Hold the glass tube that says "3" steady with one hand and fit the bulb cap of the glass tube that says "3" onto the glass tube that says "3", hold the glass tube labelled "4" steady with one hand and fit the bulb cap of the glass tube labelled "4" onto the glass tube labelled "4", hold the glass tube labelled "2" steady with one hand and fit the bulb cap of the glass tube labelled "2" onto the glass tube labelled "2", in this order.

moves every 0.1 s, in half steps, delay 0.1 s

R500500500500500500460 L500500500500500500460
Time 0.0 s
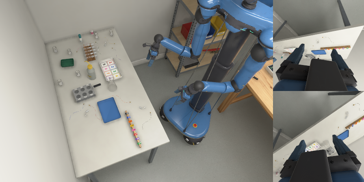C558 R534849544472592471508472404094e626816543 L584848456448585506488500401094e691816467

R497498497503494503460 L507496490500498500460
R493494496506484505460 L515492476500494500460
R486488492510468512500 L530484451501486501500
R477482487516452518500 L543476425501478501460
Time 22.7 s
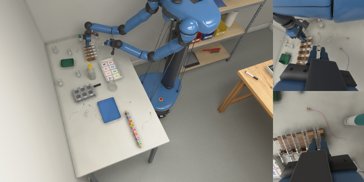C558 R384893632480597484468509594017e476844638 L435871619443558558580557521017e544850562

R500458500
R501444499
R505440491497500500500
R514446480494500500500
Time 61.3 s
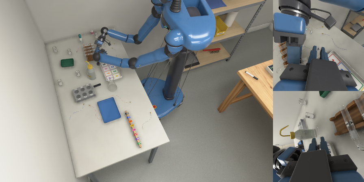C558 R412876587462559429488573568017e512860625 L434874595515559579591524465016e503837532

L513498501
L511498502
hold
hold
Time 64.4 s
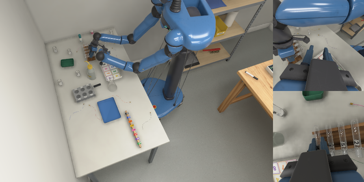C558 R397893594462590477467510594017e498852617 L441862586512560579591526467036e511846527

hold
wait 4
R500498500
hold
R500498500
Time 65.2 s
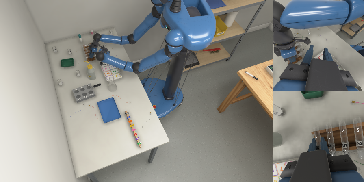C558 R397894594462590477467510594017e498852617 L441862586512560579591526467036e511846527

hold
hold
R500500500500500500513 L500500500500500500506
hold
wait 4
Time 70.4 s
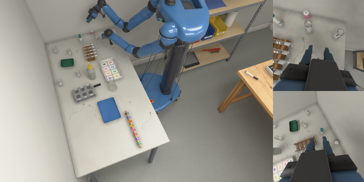C558 R393833652436576491487501599030e484847650 L430882648474577558592502539042e512846570

L499556507
L497546509
L497526506
hold
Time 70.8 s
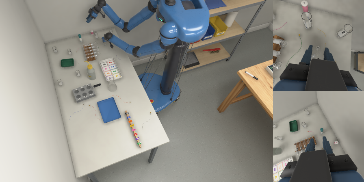C558 R393833652436576491487501599030e484847650 L430892649474578557592501540042e511845571

hold
hold
hold
L500506503
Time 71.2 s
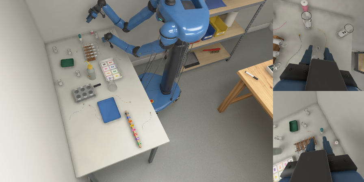C558 R393833652436576491487501599030e484847650 L430891649474578557591501540042e511845571

L499516507500498500500
L497522509
L496528510500498500500
L497526509
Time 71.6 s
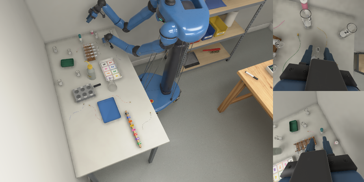C558 R393833652436576491487501599030e484847650 L429896651473578557591501542042e510843572

L499520504
L500510500
hold
hold
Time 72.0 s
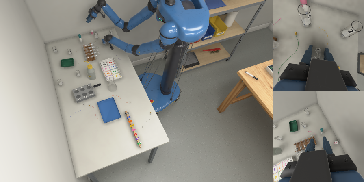C558 R393833652436576491487501599030e484847650 L429899651473578557591501542042e510842573

hold
L500500500500500500460
L500500500500500500460
L500498500500500500460
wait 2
L501500501500500500472
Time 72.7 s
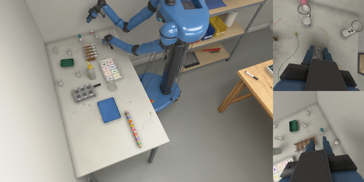C558 R393833652436576491487501599030e484847650 L429899651473578557591501542020e510842573

hold
L500500500
R500508494500498497500 L500492500
R497524483500496494500 L501480499
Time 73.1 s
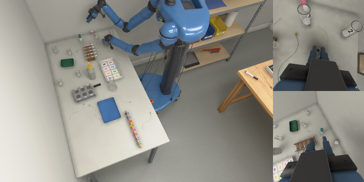C558 R393833652436576491487501599030e484847650 L429899652473578557591501542017e510842573

R493548469500494489500 L503466494501502501500
R490574452499490483500 L508448488501504501500
R490590441501488479500 L519442477503514503500
R491598437502488474500 L534452461507532507500
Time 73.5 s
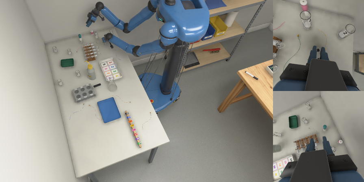C558 R391846644445582487481503598030e485848646 L430890650474577558592502539017e512846570

R494602437502488472500 L552462445512548514500
R495604438502486472500 L566466430518560519500
R498598443503486473500 L570468423521566525500
R501584452503490473500 L570464420525566529500
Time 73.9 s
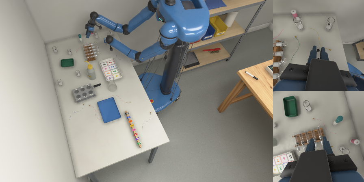C558 R389869630466593484472506596030e482846640 L442881636489568572599512503017e520856557

R505564466504492479500 L564462426526558530500
R504536481501496487500 L553464435525548529500
R503516491500498494500 L537474455518534522500
L516488480509516511500
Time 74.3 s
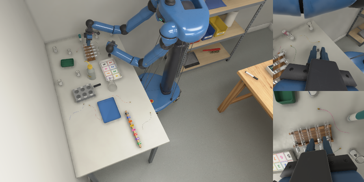C558 R390882623480597484469509595030e479842638 L454874621507554584588536470017e525860548

L504498496503506503500
hold
hold
hold
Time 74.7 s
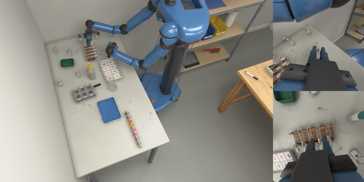C558 R390882623480597484468509594030e479842638 L456873619510552585586539466017e525860547

hold
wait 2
R500500503
hold
hold
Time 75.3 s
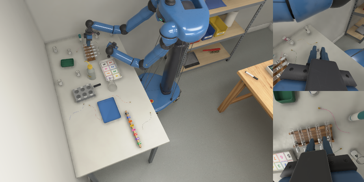C558 R390882624480597484468509595030e479843638 L456873619510552585586539467017e525860547

hold
R499506499 L489500503499498499500
R497512497 L473500508498494496500
R497522497 L454500511497490494500
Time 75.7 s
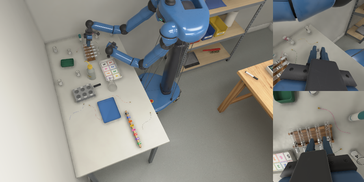C558 R389883623480597484468509595030e479842638 L453873620509552585587537468017e523859548

R496532496500498500500 L440500515494488492500
R497538497 L440500515494488492500
R497536497 L448500511494488495500
R499530499 L466500507496492496500
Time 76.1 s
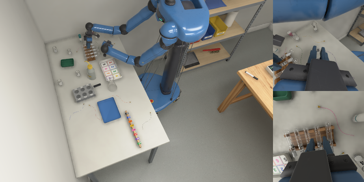C558 R388890623480597484468509594030e479842638 L441873623505555584591532473017e515854551

R500522497 L486498503499496499500
R501510499
hold
hold
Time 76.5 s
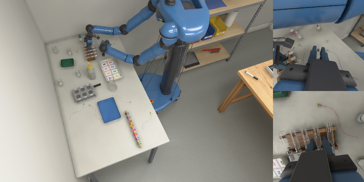C558 R388894622480597484468509594030e480843637 L438873624503556583592530476017e512852552

hold
R500500500500500500470
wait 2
R500498500
hold
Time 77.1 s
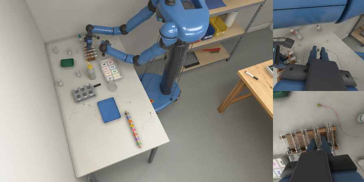C558 R388894622480597484468509594018e480843637 L438873624503556583592530476017e512852552

hold
R500498500
R500488500
R500476500
R500460500
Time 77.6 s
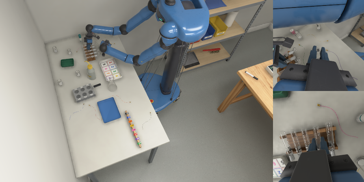C558 R388893622480597484468509594017e479843637 L438873624503556583592530476017e512852552

R501448499
R506444497494500500500
R511450491486502498500 L500500500
R521466481469504495500 L496502499
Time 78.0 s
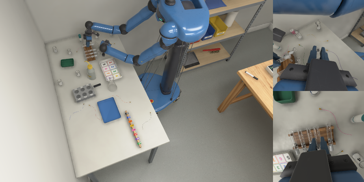C558 R389882622480596481468512594017e479842638 L438873624504556583592530476017e512852552

R530480471452506493500 L489504498
R540492463439506492500 L479508496
R544494462435506491500 L470510494
R540492466437508491500 L470506494
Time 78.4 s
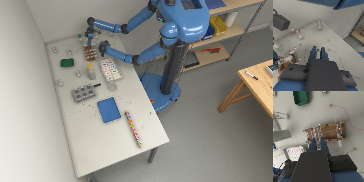C558 R395878616482587453473542587017e483846643 L436874623504556583592530476017e510850552

R530490474447508492500 L476504494
R518492487469504495500 L486500495
hold
R501500499
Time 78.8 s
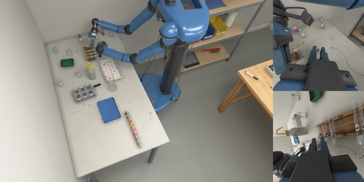C558 R401876611484564425479572566017e490851647 L430876622504556583592530476017e505847552

L500500500
hold
hold
hold
hold
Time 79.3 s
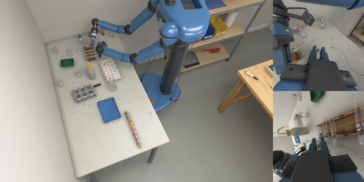C558 R402876610484565425479572566017e490851647 L430875622503556583592530476017e505847552

hold
L501498501
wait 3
L497498500500506497500
L494498500498510496500
L492496500498508496500
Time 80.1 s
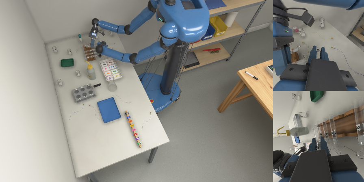C558 R402876610484565425479572567017e490851647 L430875622507556583592529473016e502844553

L492496500500504497500
L490496499
L489498498
L489498498
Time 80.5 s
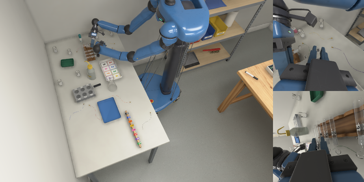C558 R401876610484565425479572566017e490851647 L428875622510556582592527470017e499840553

L491498497
L494500497
hold
hold
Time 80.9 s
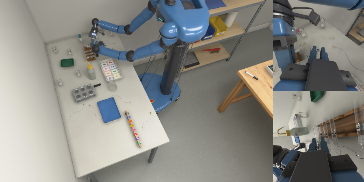C558 R401876610484564425479572567017e490851647 L426875622510556582592527470017e497839553

L500498500
L499498501
L493498499
L486496498
L481496496
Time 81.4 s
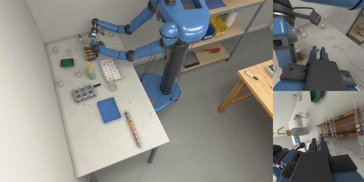C558 R401876610483564425479572567017e490851647 L425875622510556582592527470017e497839553

L481496496
L481496496499500501500
L480496495
L480494495
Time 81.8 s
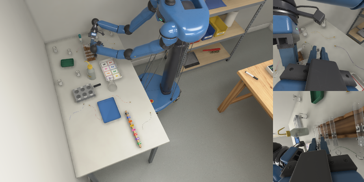C558 R401876610483564425479572567017e489851647 L422875621511556582592526470017e492833554

L483494495
L483494495
L483494495
hold
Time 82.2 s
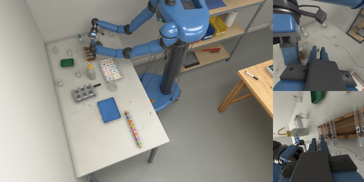C558 R400876610482564425478572566017e489851647 L421875621513556582592525469017e490831554

hold
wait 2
L494496497
L506496500
L511498502
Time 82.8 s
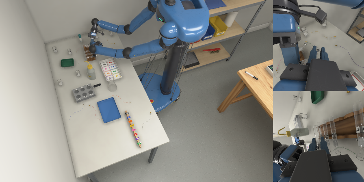C558 R401876610483564425479572566017e489851647 L421875621512556582592526469016e492833553

L513498504
L510498501
R499500499499500501500
hold
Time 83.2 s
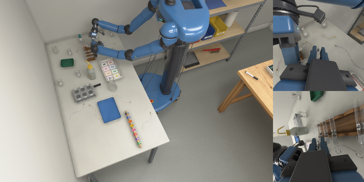C558 R402876611484565425480572566017e490851647 L423874621509556582592527471016e495836553

hold
L506498503
hold
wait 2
L504500501501502499520
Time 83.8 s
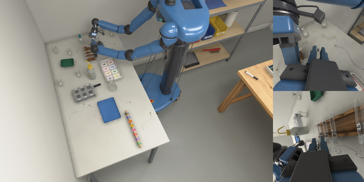C558 R402876611485564425480572566017e490851647 L423874621509556582592527471016e495836553

hold
hold
hold
hold
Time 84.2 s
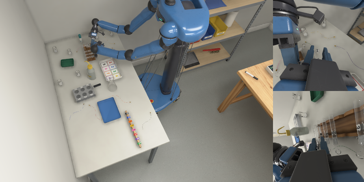C558 R402876610484564425479572566017e490851647 L423874621510556582592527470036e495836553

L501498501
L500494497
R501500501501500499500 L497488489499500501500
R503500503 L495474479
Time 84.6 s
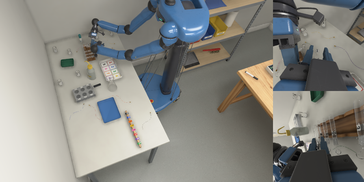C558 R402876611484564425479572566017e490851647 L423873620510556582591527470036e495836553

R501498501 L495454473
R496500504508500500500 L496446472
R488502510521498504500 L498446479
R475504518537494507500 L500460486499500499500
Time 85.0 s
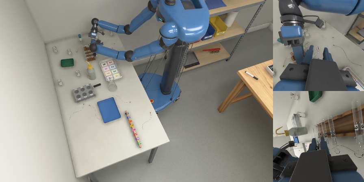C558 R400877612484570430478566572017e488850647 L422862615510556582591528470036e494837550

R465504528554492510500 L500478494
R460504534563494509500 L500490497
R457504537564494508500
R464508532555494508500
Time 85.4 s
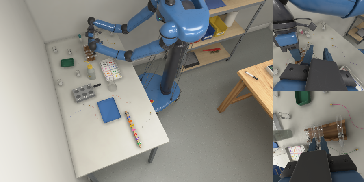C558 R392878619482592465471529591017e480843641 L422859614510557582592527470036e494836550

R475520523540496507500
R486534515524498504500
R496546507
R500550503
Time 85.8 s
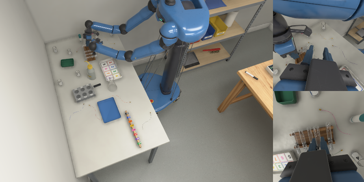C558 R388885622480597484468509594017e479842637 L422859614510557582592527470036e494836550

R501546501
R501536499
R501526499
R500512500
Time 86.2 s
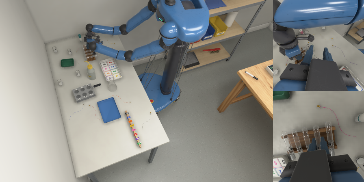C558 R388894622480597484468509594017e480843638 L422859614510557582592527470036e494836550

R500504500
hold
hold
R501500501500500500513
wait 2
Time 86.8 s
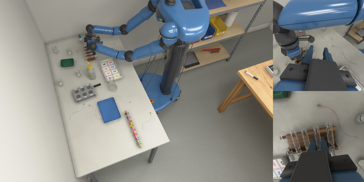C558 R388894622479596484468509594017e480843638 L422859614510557582592527470036e494836550

hold
R500498500
hold
R500494500
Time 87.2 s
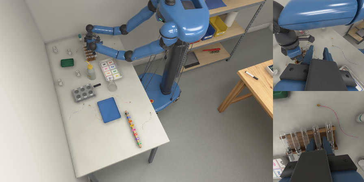C558 R388894623480597484468509594030e480843638 L422859614510557582592527470036e494836550

R500484500
R501470501
R504456501
R506446503
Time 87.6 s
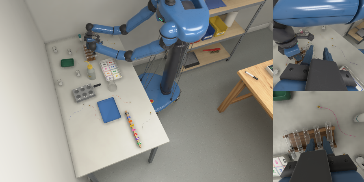C558 R389888623479597484468509594030e480843638 L422859614510557582592527470036e494836550

R504440504
R504440504
R506448503
R504464501
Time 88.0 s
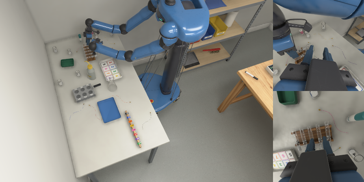C558 R390876624479596484468509594030e478842638 L422859614510557582592527470036e494836550

R501484501
hold
hold
hold
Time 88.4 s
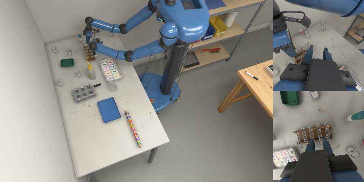C558 R390874624479597484468509594030e478841638 L422859614510557582592527470036e494836550

hold
hold
hold
hold
